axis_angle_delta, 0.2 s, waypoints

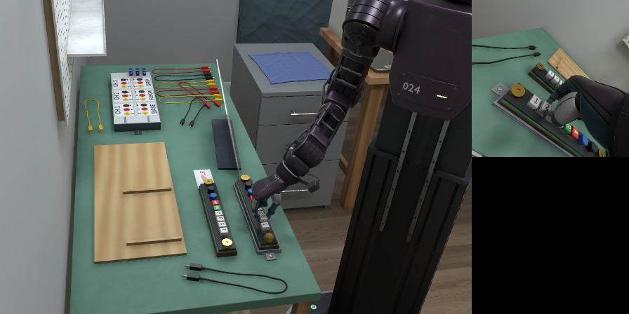R 230 -277 57, 0 0 -100, 70 -72 0, 5, tips 12 28 104, 14 52 105, 6 38 52, -8 35 47, -18 35 43. Base. Camera 1178 162 896, -73 -41 -54, -53 85 7

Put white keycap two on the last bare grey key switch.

position: 0.1 0.0 -0.3; rotation: 0.03 -0.02 -1.00 2.0; gripper: 0.0; thumb: 0.6 2.9 -1.5; index: 0.5 -2.8 -1.5; middle: 0.0 0.0 0.0; ring: 0.0 0.1 -0.1; little: 0.0 0.0 0.0
